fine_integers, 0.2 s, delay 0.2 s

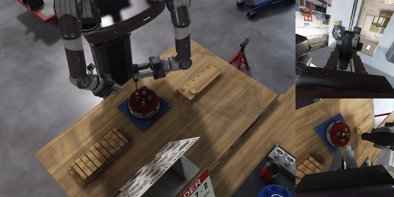R 345 -221 1089, 5 65 -76, 7 76 65, 12. L 343 -123 1137, -34 -94 -3, 94 -34 -2, 32. Base. Camera 1092 -546 2173, -48 31 -82, 57 82 -2
34513,-22089,108869,1344,29242,10770,1218,34273,-12310,113674,14746,10561,-14539,3215,0,0,0

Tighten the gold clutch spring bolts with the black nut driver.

34538,-22091,108861,1353,29255,10772,1218,34345,-12311,113292,14837,10458,-14537,2273,10,8,2
